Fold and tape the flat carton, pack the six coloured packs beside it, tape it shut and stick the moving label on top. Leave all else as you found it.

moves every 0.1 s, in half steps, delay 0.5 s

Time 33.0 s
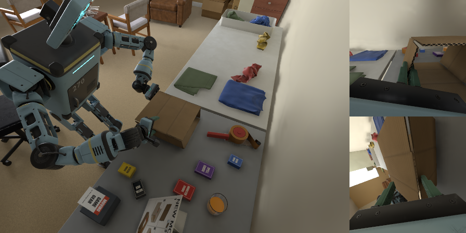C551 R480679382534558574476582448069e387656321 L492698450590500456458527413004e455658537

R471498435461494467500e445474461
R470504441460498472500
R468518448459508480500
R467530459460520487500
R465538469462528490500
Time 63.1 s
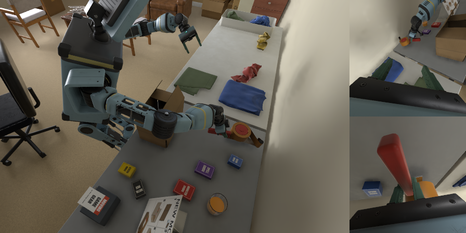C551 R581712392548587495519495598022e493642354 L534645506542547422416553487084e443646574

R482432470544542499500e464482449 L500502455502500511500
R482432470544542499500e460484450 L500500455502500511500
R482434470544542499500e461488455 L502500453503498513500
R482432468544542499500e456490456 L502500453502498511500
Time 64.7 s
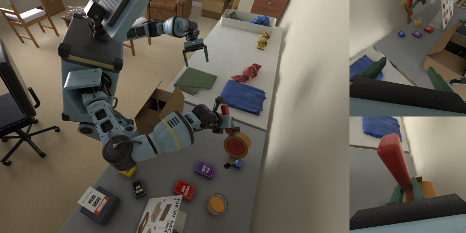C551 R566655365568567530573446457022e461631315 L536646466524564427403520485109e464636551

R481434463543544500500 L500500455502500511500
R481432463544544499500 L502500453502500511500
R483438465541540499500 L502500456502498511500
R489462478526524499500 L501500473501498507500
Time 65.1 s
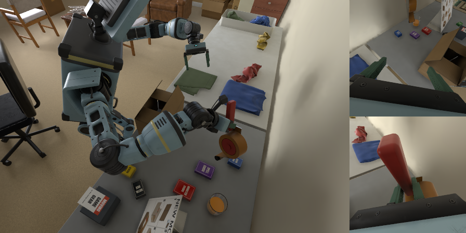C551 R562641357576558528553467422022e453630311 L537646456519568429402511484109e469633542

R496486493507508499500 L499500493
hold
L500500503500500500500
hold
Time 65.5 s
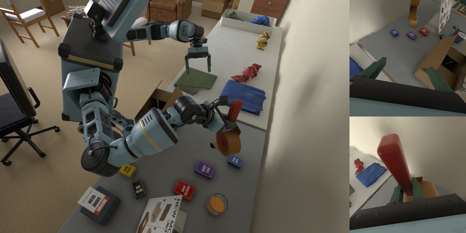C551 R558627349584551519524497403022e448629308 L537646446513570430401502484109e472631532

hold
L499498498
hold
hold
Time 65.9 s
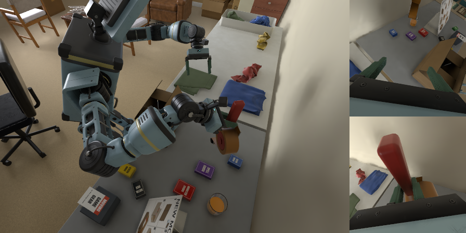C551 R558624347585550516517504401022e447628308 L537646444512571430401500483109e473630528

hold
B500501499
B499504496
R498496501 B497507492
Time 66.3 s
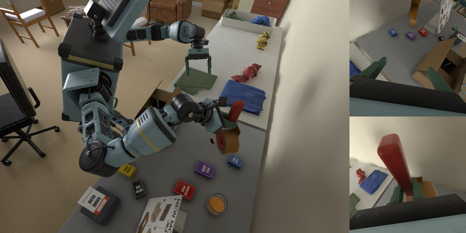C551 R558624347585550516517504401022e447628308 L537646444512571430401500483109e473630528

B496511489
B496515485
L498498501 B495519481
R500498503 B494523477
B493526474
B492528471
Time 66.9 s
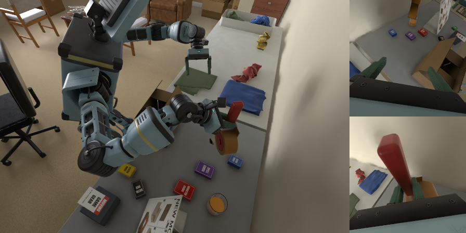C551 R556624346585550515516504401022e444628309 L537646443511571430401500485109e474630528

B491531469
B491533466
B491535464
B490536463
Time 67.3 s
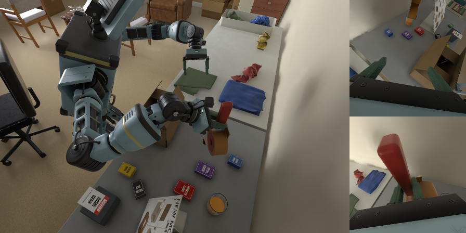C551 R547624344586550511510504401022e433628313 L533646443507571430400500490109e474630531

B490538462
B490539461
B490539461
B489538461
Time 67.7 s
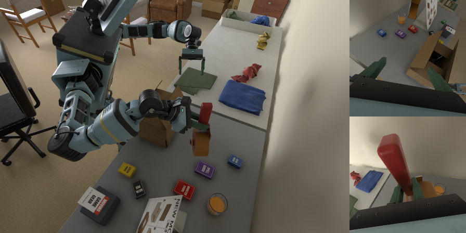C551 R530624343587550502501504400022e415628322 L525646442500571429400500500109e476630535

B489538461
B490537462
B491536463
B491534465
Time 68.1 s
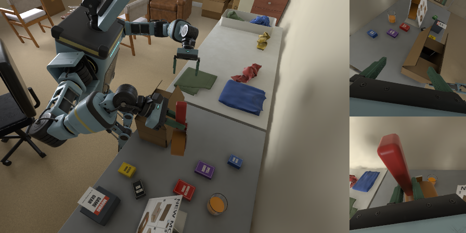C551 R510624343586550492489504401022e393628336 L517646442492571430401500511109e479630540

B491532468
B492530470
B492527472
B493524475
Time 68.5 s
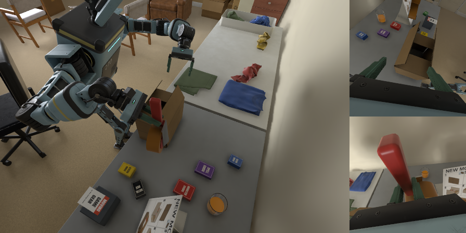C551 R490624345585550482477504403022e373628352 L508645443484571431403500523109e482630545

B494521479
B495518482
B496514486
B497510490
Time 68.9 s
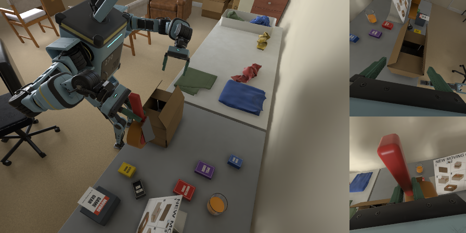C551 R473624349583550474468504405022e358628368 L501646444477571433405500532109e485630548

B498505494
hold
hold
hold
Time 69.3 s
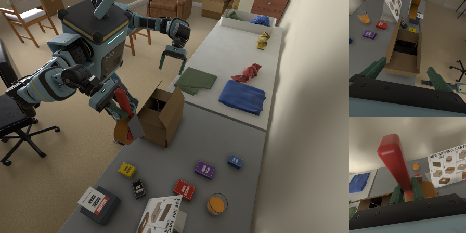C551 R462624353581550468462504408022e348628379 L497646446473571435408500539109e488630551

hold
hold
hold
hold
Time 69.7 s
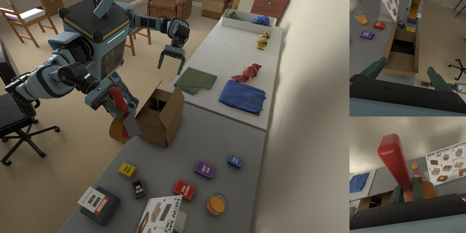C551 R459624354580550467460504409022e345628382 L495645446471571435409500541109e488630551

R520510501500498500500 L492512457500498500500
R539520503500494500500 L485526415500494500500
R545530503497494500500 L482538402500494500500
R536536508497496500500 L485544415500494500500
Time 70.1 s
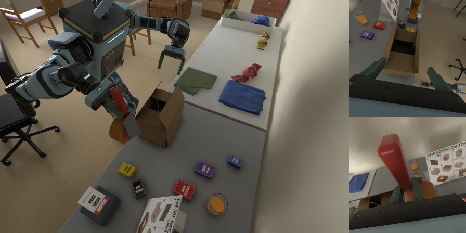C551 R459624354580550467460504409022e345628382 L495646446471571435409500540109e488630551

R525544523496498501500 L487552448
R519552537493498504500 L491558474499498498464
R514552538493500504500 L498552491
R513546534493500504500 L499542496500500500460e498518501
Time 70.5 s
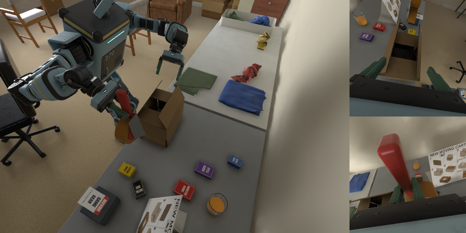C551 R465627354581550469462504407022e348629382 L494649435473571435408500538109e485630543

R510538523 L499550498501500502490e500520503
R507528518 L499558498500500500460
R505516512 L500562500502500499490
R502506509 L500560500
